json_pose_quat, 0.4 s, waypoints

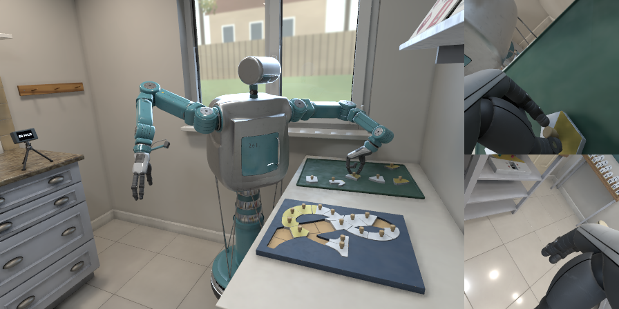R 198 -540 122, -5 0 -100, 88 -47 -5, 96, tips 15 -12 123, 21 106 124, 4 106 125. L 303 439 38, 0 0 -100, 71 70 0, 9, tips 15 -30 125, 15 -64 125, 7 -44 74. Base. Camera 1211 -623 527, -88 39 -28, 42 91 -4
{"right": {"position": [0.198, -0.540, 0.122], "rotation": [0.014, -0.858, -0.514, 0.021], "gripper": 0.096, "thumb": [0.015, -0.012, 0.123], "index": [0.021, 0.106, 0.124], "middle": [0.004, 0.106, 0.125]}, "left": {"position": [0.303, 0.439, 0.038], "rotation": [0.002, -0.384, -0.923, -0.001], "gripper": 0.009, "thumb": [0.015, -0.030, 0.125], "index": [0.015, -0.064, 0.125], "middle": [0.007, -0.044, 0.074]}, "base": [0.000, 0.000, 0.000]}

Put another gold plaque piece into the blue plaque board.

{"right": {"position": [0.198, -0.539, 0.122], "rotation": [0.010, -0.858, -0.514, 0.018]}, "left": {"position": [0.303, 0.439, 0.033], "rotation": [-0.002, -0.384, -0.923, 0.001], "gripper": 0.000, "thumb": [0.015, -0.035, 0.124], "index": [0.016, -0.057, 0.126]}}
